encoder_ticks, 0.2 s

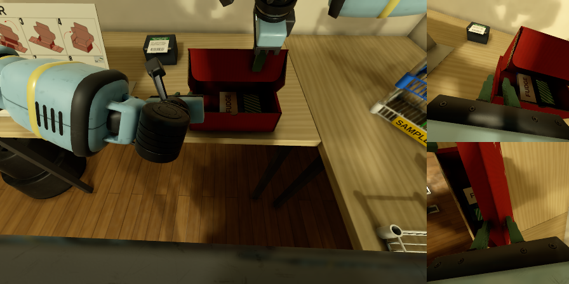R joints 142 20 -102 83 -86 79 -28, 621 -88 994, 32 0 -95, 95 0 32, 35. L joints 130 27 -110 127 -154 91 112, 550 90 930, 89 2 -45, 4 -100 3, 22. Torso joints 348. Base. Head 2 56. Camera 205 2 1236, 56 2 -83, 4 -100 0
3668,2277,887,2987,1069,2951,1725,35,3533,2358,795,3495,293,3082,3323,22,348,0,0,2048,2073,2681

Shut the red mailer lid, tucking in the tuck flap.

3669,2294,860,3049,1024,2911,1782,34,3579,2475,806,3523,441,2971,3200,28,353,0,0,2048,2073,2681
